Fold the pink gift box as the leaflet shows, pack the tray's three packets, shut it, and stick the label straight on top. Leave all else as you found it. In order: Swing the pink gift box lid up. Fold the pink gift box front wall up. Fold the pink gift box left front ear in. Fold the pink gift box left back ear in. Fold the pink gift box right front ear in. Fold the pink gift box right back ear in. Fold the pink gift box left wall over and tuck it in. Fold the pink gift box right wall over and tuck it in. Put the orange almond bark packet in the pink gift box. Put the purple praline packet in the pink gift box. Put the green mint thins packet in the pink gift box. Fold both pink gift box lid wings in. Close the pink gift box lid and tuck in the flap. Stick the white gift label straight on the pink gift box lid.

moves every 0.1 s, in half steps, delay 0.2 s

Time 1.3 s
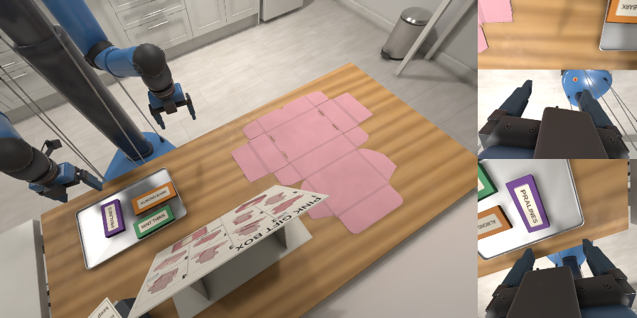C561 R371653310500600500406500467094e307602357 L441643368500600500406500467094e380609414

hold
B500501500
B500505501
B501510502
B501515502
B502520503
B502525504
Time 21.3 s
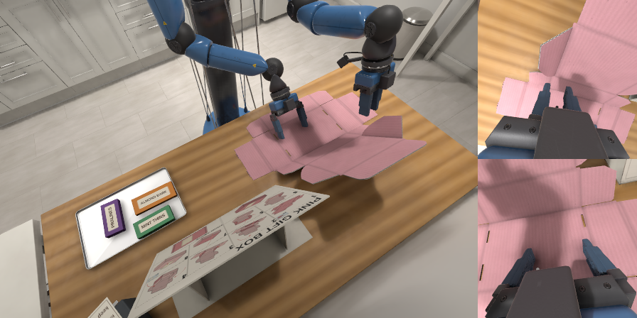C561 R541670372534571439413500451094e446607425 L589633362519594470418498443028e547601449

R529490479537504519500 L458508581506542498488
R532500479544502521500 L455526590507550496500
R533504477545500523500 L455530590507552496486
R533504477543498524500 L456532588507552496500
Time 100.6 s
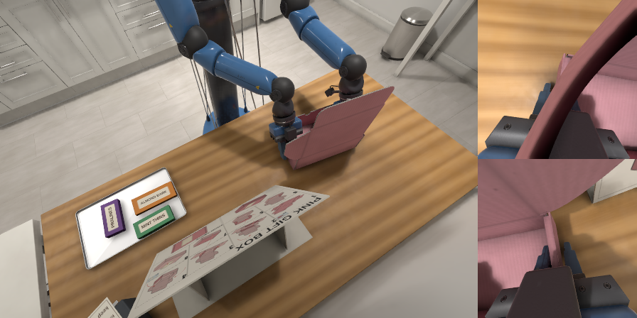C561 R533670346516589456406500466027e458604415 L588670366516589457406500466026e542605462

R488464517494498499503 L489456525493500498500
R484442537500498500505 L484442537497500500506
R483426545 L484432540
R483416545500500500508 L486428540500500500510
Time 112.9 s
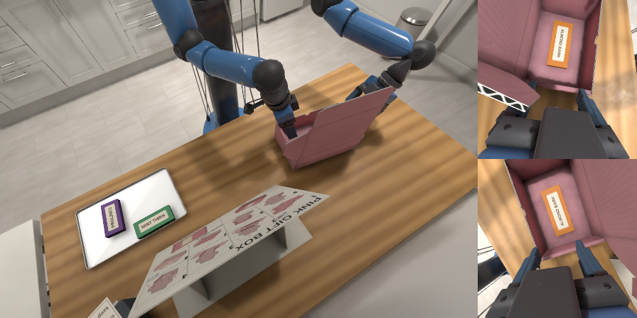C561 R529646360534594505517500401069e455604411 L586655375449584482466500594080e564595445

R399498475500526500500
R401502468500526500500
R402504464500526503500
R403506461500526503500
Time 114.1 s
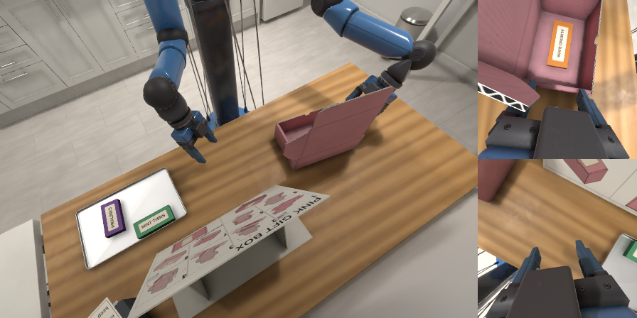C561 R464647339531594486460500408069e439607426 L586655375449584482466500594080e564595445

R401506460501526502500
R401506460498526501500
R401506460498526501500
R403506458500526503500
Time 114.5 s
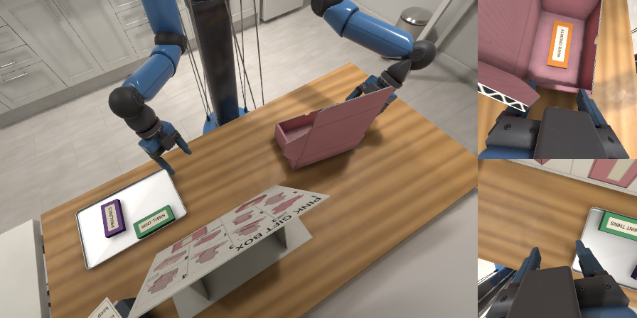C561 R442649331528594481443500418069e438607421 L586655375449584482466500594080e564595445

R405508454500526503500
R408510449500524500500
R412512448500524500500
R417516444498524501500
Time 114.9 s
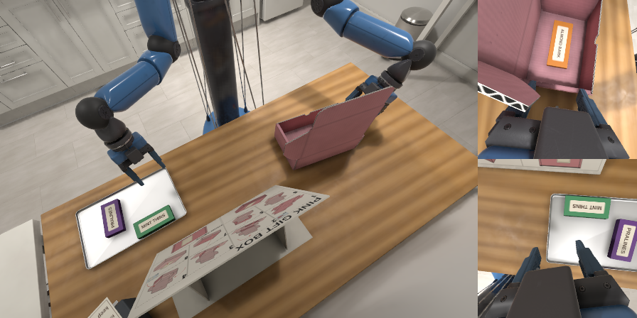C561 R421650321524594475428500430069e434606412 L586655375449584482466500594080e564595445

R422518440500524503500
R425518438501522502500
R428518438500522500500
R429518440498522501500
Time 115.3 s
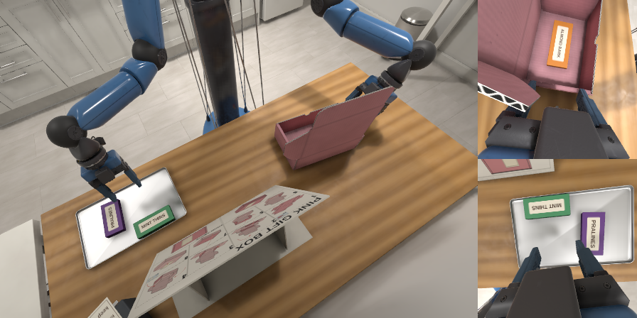C561 R403654309519594472417500444069e427602400 L586655375449584482466500594080e564595445

R437516446498520501500
R462510467498512501500
hold
hold
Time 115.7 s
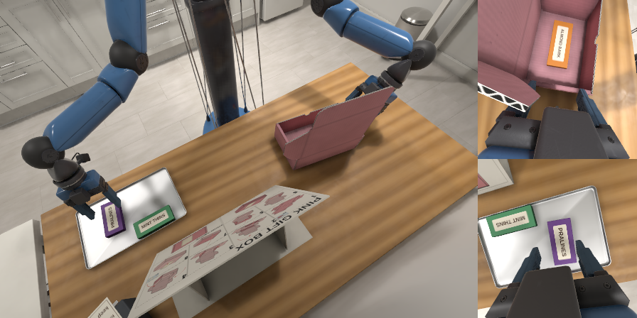C561 R389658297515594469410500457069e418595386 L586655375449584482466500594080e564595445

hold
R502500499
hold
R500500497
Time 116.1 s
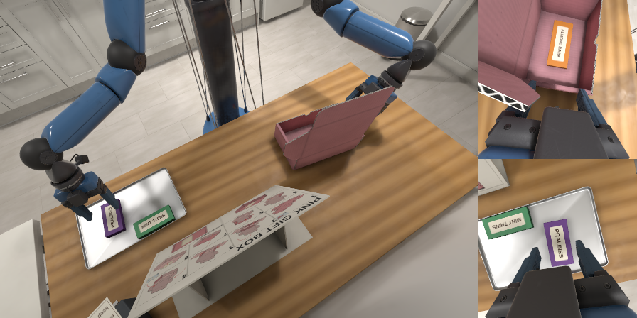C561 R389658296514594468409499458069e417594385 L586655375449584482466500594080e564595445

R500500497
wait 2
R501522494
R501544492501502502500
R501544494
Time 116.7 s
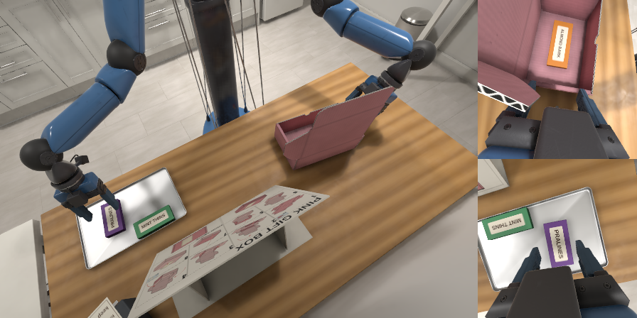C561 R389658296514594468409499458069e417594385 L586655375449584482466500594080e564595445

R499534496
R502528499
R502522499
R500512500
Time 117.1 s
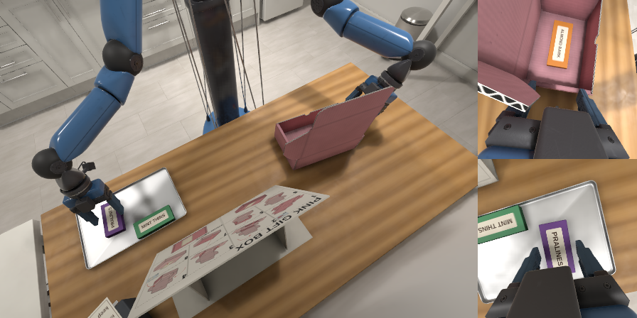C561 R389667295513594469409499458069e416592382 L586655375449584482466500594080e564595445

hold
hold
R500500500500500500460
R502500499500500500460
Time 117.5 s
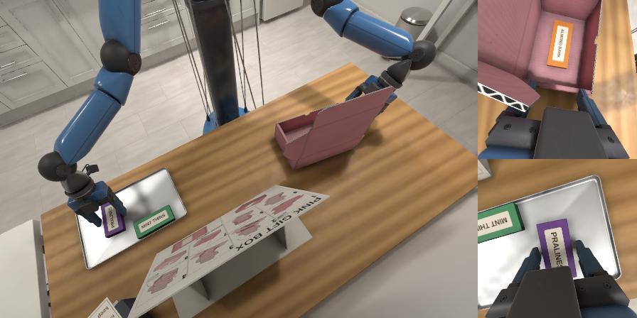C561 R389670295513594469409499458069e416592381 L586655375449584482466500594080e564595445

R502500499500500500460
hold
R500500500
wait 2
R500500500500500500460
R500500500500500500490
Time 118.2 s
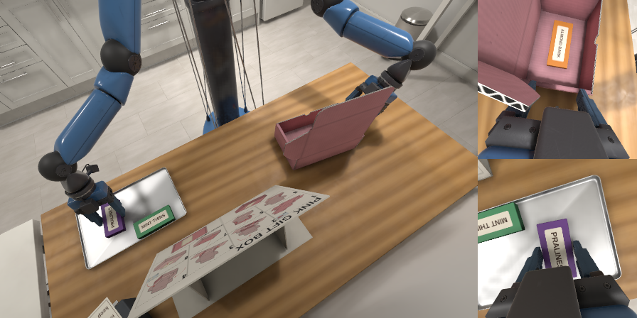C561 R389670295513594469409499458056e416592381 L586655375449584482466500594080e564595445

R500500500500500500490
R502500499500500500490
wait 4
R500466500
R507438502
R538448521500490500500
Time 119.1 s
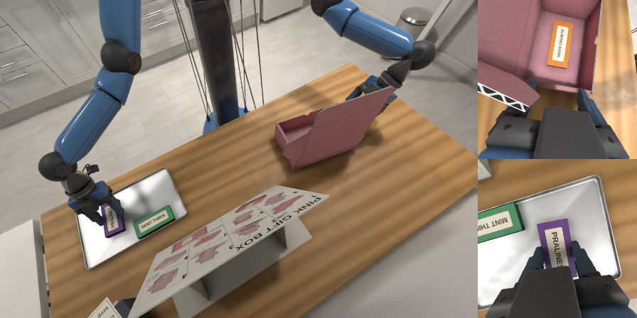C561 R389669295514594469409499458055e416592381 L586655375449584482466500594080e564595445

R574472542502478499500
R592484551502474499500
R593486550500474500500
R592486551500474500500
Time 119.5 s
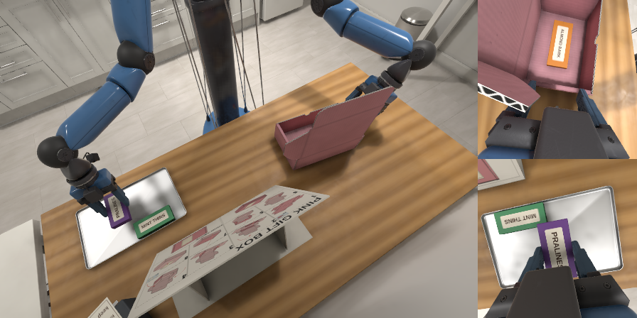C561 R399659301516594470414499449055e422597389 L586655375449584482466500594080e564595445

R593486553500474497500
R593486553500474497500
R593484553500472500500
R593484553500472500500
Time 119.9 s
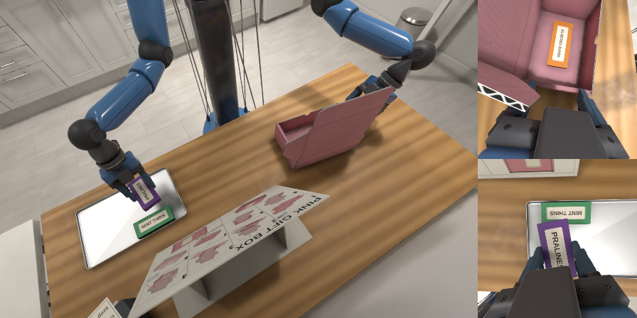C561 R417656311521594473423499436055e431603402 L586655375449584482466500594080e564595445

R592486551502474499500
R590486552502474499500
R592486554502474499500
R593486553502474499500
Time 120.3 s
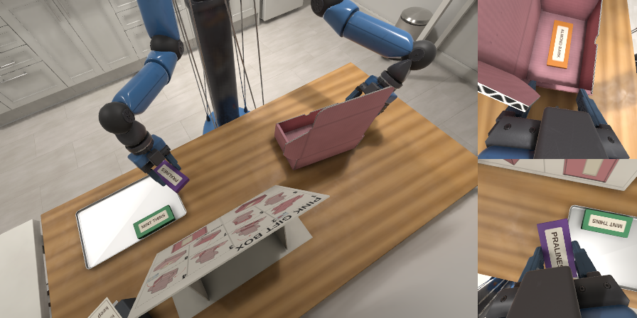C561 R440652324526594479440499420055e437606413 L586655375449584482466500594080e564595445

R593486550500474500500
R595488546500474500500
R597490542500474497500
R599494535500472497500
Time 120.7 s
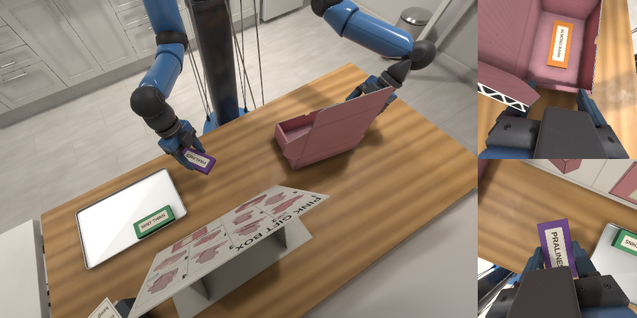C561 R460649335529594485457499410055e439607422 L586655375449584482466500594080e564595445

R601496531502472499500
R603498526502474499500
R603500526502474499500
R604500525502474499500
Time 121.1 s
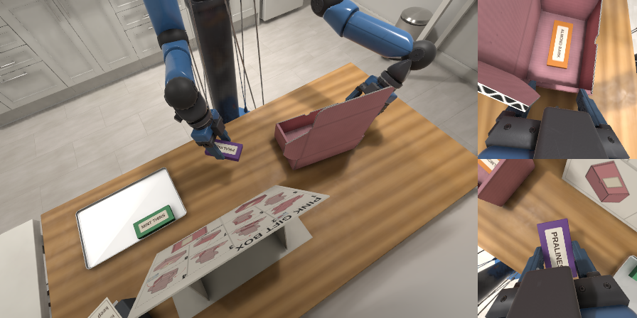C561 R482648343532594491476499403055e440607423 L586655375449584482466500594080e564595445

R603498524499474498500
R603498524499474498500
R603498524502474499500
R603498524502472499500
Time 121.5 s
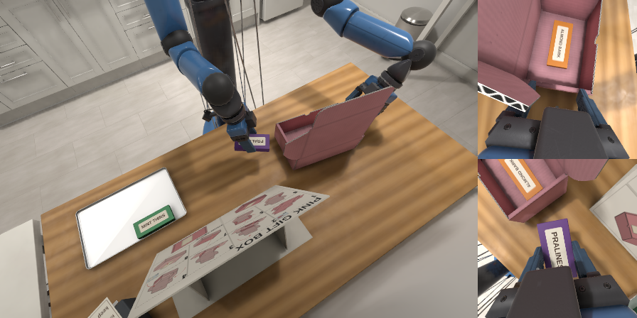C561 R504648348533594498495499400055e444607418 L586655375449584482466500594080e564595445

R601498525502472499500
R601498525502474499500
R601498525499474498500
R601500525499476498500
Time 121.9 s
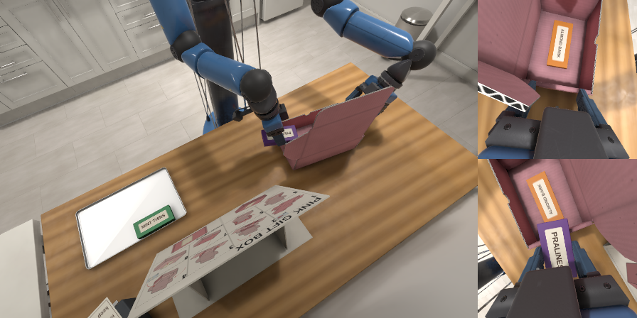C561 R527648354533594505516500401055e453605410 L586655375449584482466500594080e564595445

R599502525502478499500
R587512524502484499500
R569520521500492500500
R539514512499496498500
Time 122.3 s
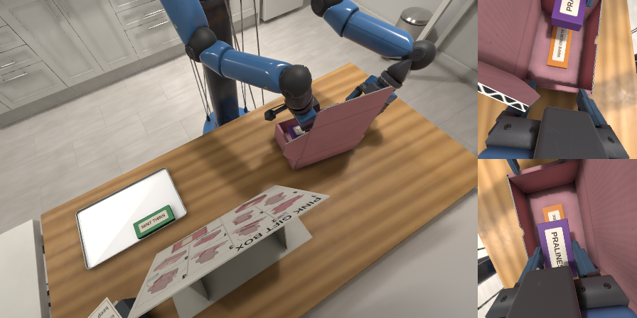C561 R548649360532594511533500406055e466600404 L586655375449584482466500594080e564595445

R513504503
hold
hold
hold
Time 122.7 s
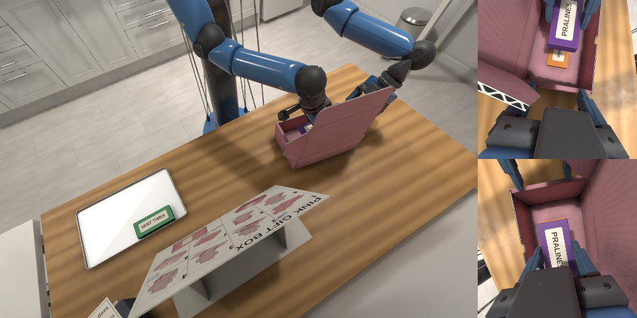C561 R555651362532594512535500406055e472597402 L586655375449584482466500594080e564595445

R502530499
R500560500
R500566500
R499558498
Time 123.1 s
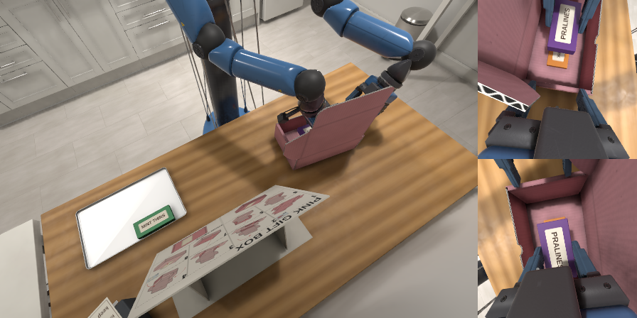C561 R555656362532594512535500406055e472597402 L586655375449584482466500594080e564595445

R499544498
R499528498500500500512
R500514500
hold
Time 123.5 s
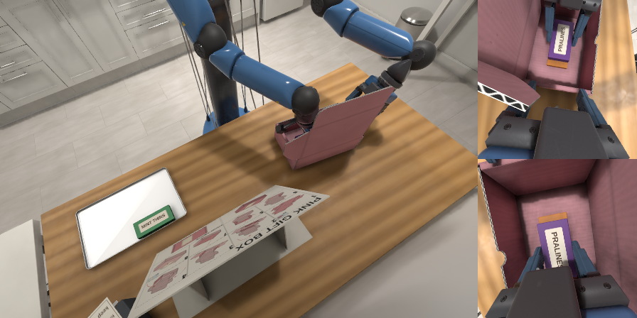C561 R555667362532594512536500407055e473597401 L586655375449584482466500594080e564595445

L499508498500500500500
hold
hold
hold
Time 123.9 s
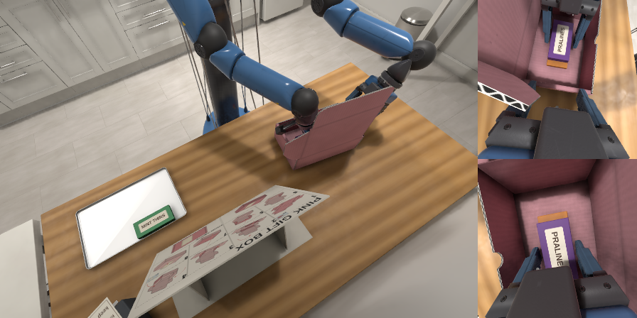C561 R555669362532594512536500407067e474596401 L586655375449584482466500594080e564595445

hold
R502464499
R502428499
R502414499
R493418498500504500500
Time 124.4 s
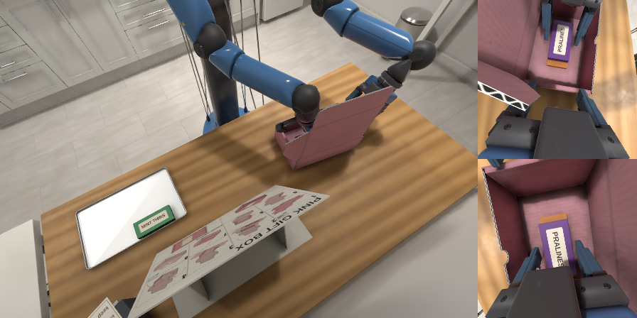C561 R555663362532594512535500406067e473597402 L586655375449584482466500594080e564595445

R456442495500526500500
R416472489501550502500
R396486488501560502500
R393488485500560500500
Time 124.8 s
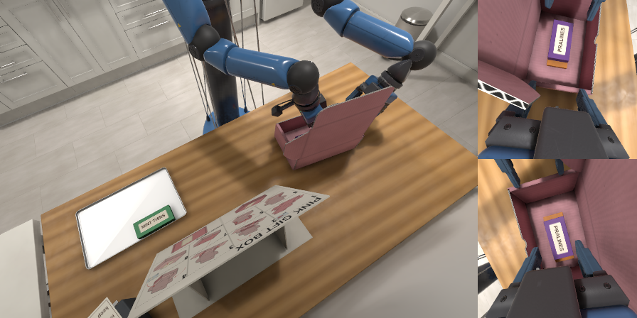C561 R549648361533594507522499402067e468599404 L586655375449584482466500594080e564595445

R394492476500562500500
R395496468500564500500
R399500459500564500500
R401504453501564502500
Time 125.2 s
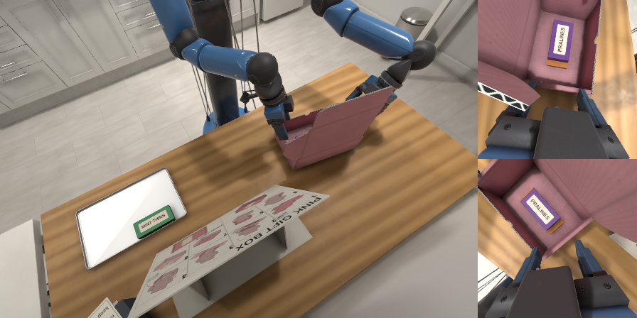C561 R525645357533594491476499403067e451606415 L586655375449584482466500594080e564595445

R400506448501564502500
R400508445498564501500
R400508445498566501500
R400508445500566500500
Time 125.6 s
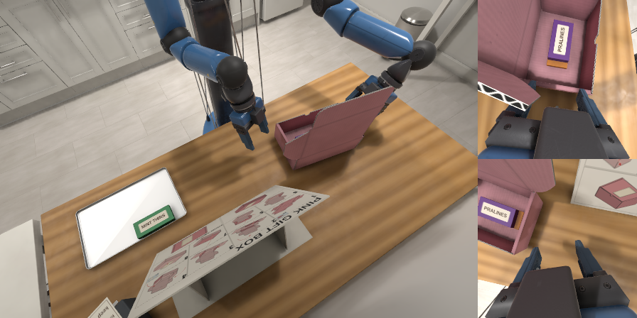C561 R503646347525594477433500425067e442607422 L586655375449584482466500594080e564595445

R400508445500564500500
R400508448500564503500
R400506448500564503500
R400506448498564501500
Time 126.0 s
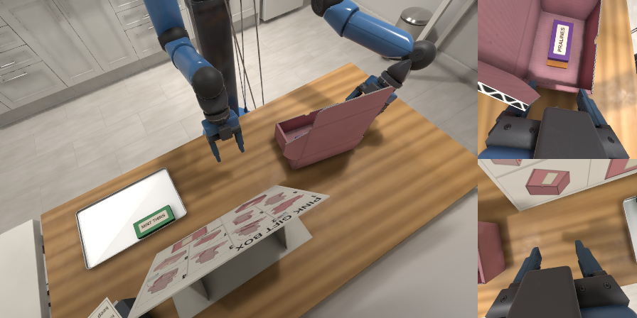C561 R481648335512594468406500466067e440607425 L586655375449584482466500594080e564595445

R400508448498564501500
R400508448498564501500
R403510446500564500500
R409512443501562502500
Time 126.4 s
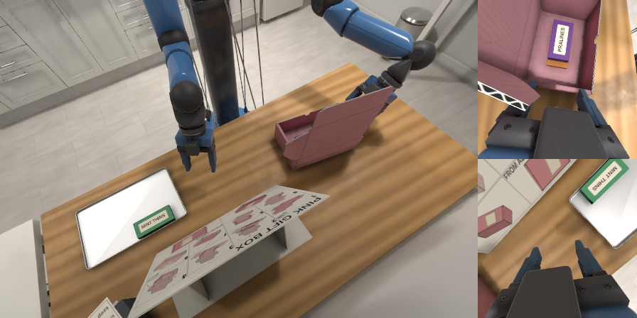C561 R459649324495594466401500513067e441607421 L586655375449584482466500594080e564595445

R416516437500558503500
R421518433498556501500
R427520431500554500500
R431522430500552500497
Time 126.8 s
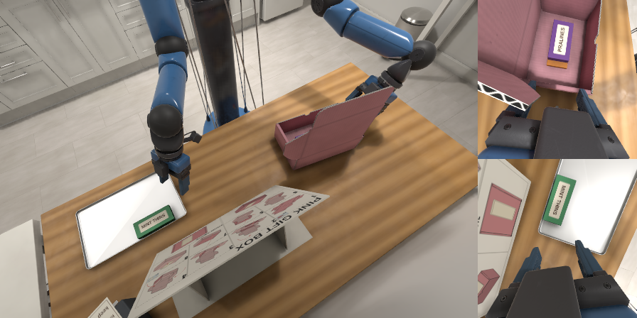C561 R440652311481594471417500556067e442605409 L586655375449584482466500594080e564595445

R437522430498550501500
R443520438498546501500
R466510463500528500500
R488502486
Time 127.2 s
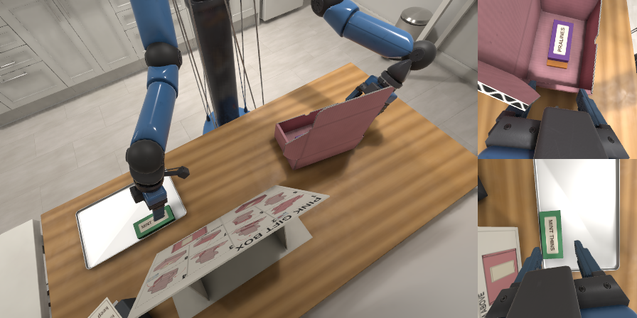C561 R425657297471594481444500583064e440600390 L586655375449584482466500594080e564595445

hold
hold
hold
hold
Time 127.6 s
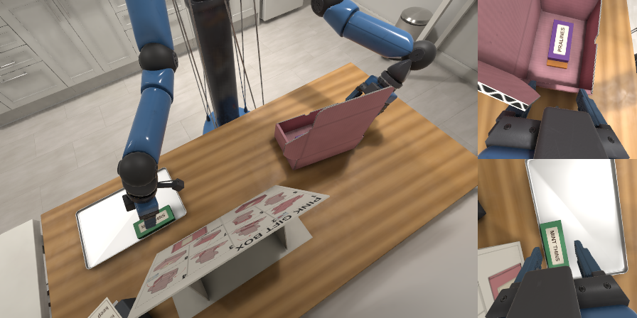C561 R422658294470594483451500587064e439596383 L586655375449584482466500594080e564595445

R499528493
R498552488
R499548490
R499532496
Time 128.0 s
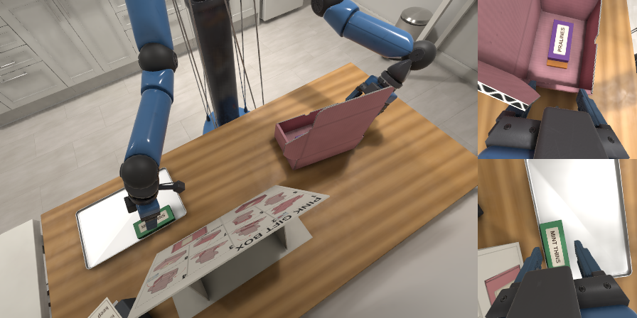C561 R422662293470594483451500587064e439596382 L586655375449584482466500594080e564595445

R498516504
R496504508
R495500509
R495500509
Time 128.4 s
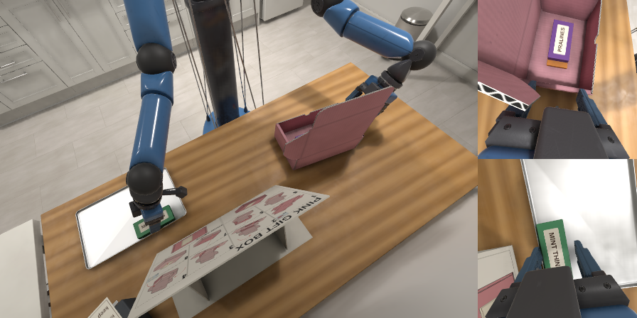C561 R421668292470594483451500587064e439594380 L586655375449584482466500594080e564595445

R495500509
R495502509
R497508505
R500514500
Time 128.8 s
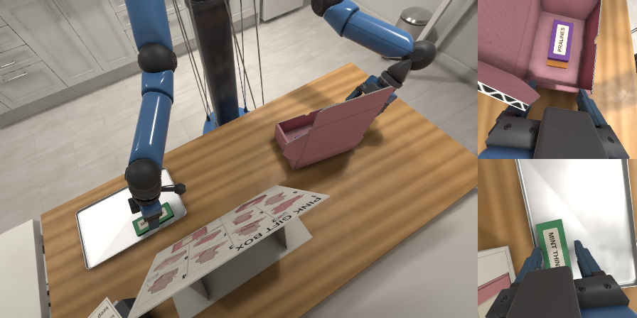C561 R420668295470594483451500587064e439596383 L586655375449584482466500594080e564595445

R500512497
hold
R500500500
R500500500500500500460
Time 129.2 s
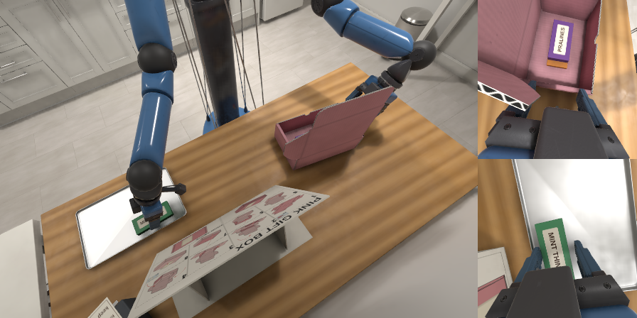C561 R420670295470594483451500587064e439596383 L586655375449584482466500594080e564595445

R500500500500500500460
R502500499500500500460
R502500499500500500460
R502502499500500500490
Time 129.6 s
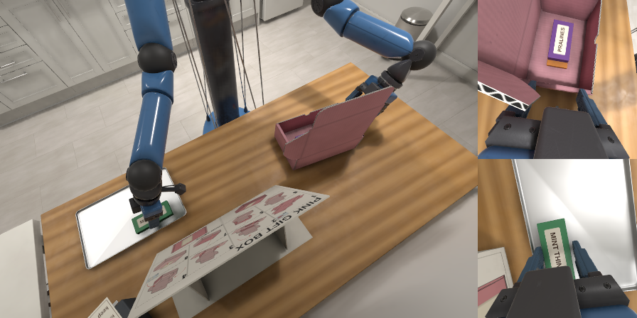C561 R420670295470594483451500587052e439596383 L586655375449584482466500594080e564595445

R500502500500500500490
R500500500500500500490
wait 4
R502468499
R507438502501496502500
R538446523501474502500
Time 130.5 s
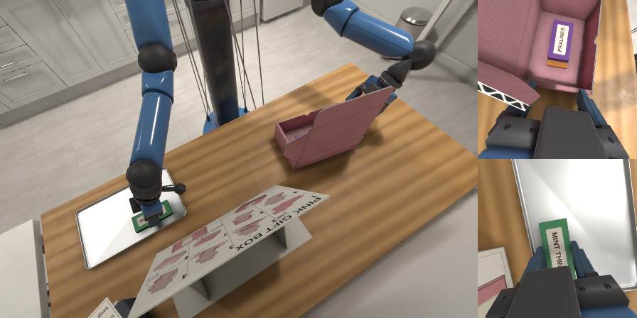C561 R420670295470594483451500587051e439596383 L586655375449584482466500594080e564595445

R572470546500450500500
R587480558500440500500
R590482558501438502500
R590484558501438502500
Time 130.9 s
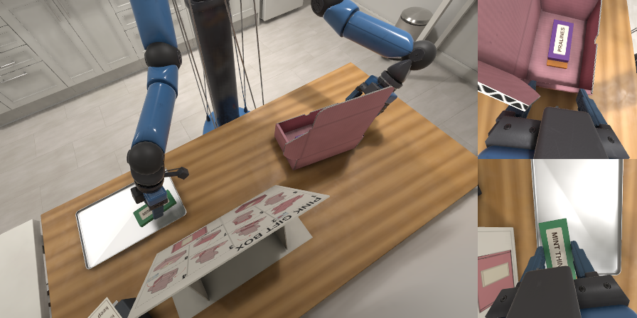C561 R428659301474594477435500576051e440601394 L586655375449584482466500594080e564595445

R590484558502436499500
R591484559502436499500
R591484559500438500500
R592482561500438500500
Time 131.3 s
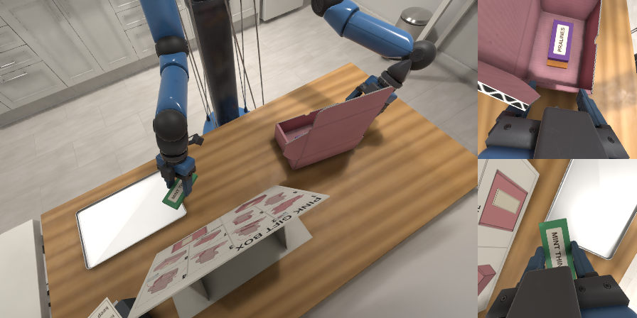C561 R447655314487594468407500537051e442606411 L586655375449584482466500594080e564595445

R592482561502436499500
R594484560502436499500
R596486556500436500500
R599490553501434502500
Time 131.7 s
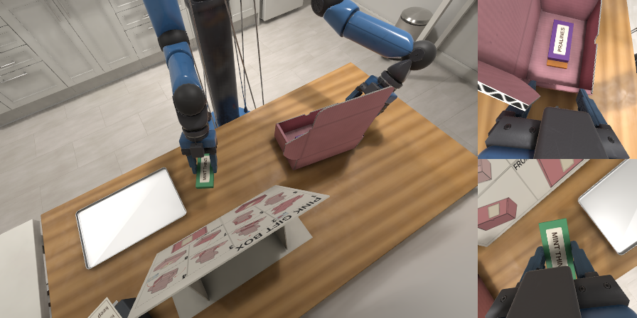C561 R467651327502594465400499491051e441607422 L586655375449584482466500594080e564595445

R602492548503434500500
R607496541502434499500
R608498535502432499500
R608500535502432499500
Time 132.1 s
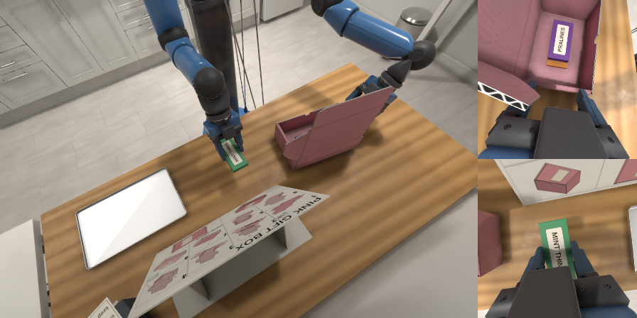C561 R488648339518594471417498445051e440607425 L586655375449584482466500594080e564595445

R608500535502434499500
R608498535502434499500
R606498534502434499500
R606500534500434500500
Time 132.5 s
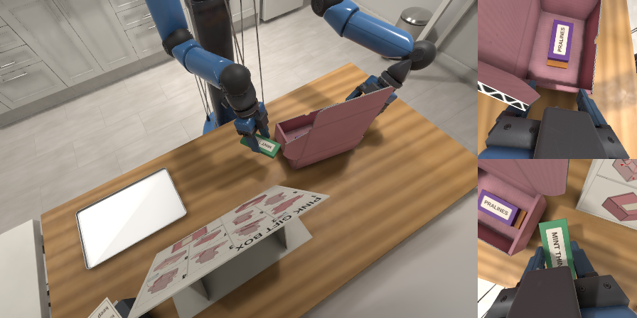C561 R512648347529594484454499411051e446607418 L586655375449584482466500594080e564595445

R605500535500434500500
R602500535502436499500
R599502535502440499500
R588512531500458500500
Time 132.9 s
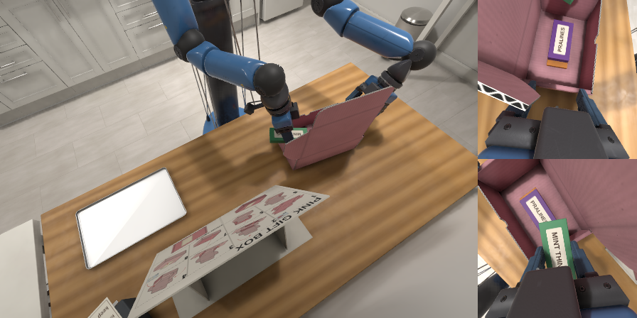C561 R535648355533594500502499400051e458603409 L586655375449584482466500594080e564595445

R572520524500478500500
R541516515502490499500
hold
hold
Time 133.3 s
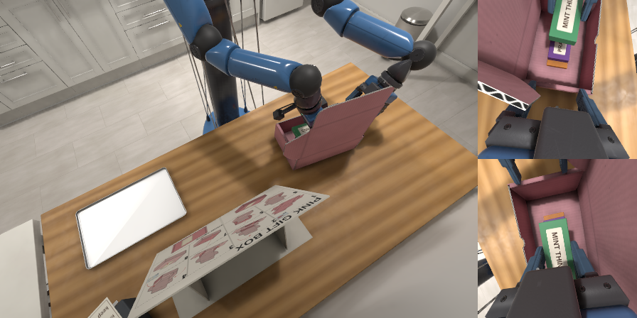C561 R554651361531594511534500406051e471598402 L586655375449584482466500594080e564595445

hold
hold
R502524499
R502548499
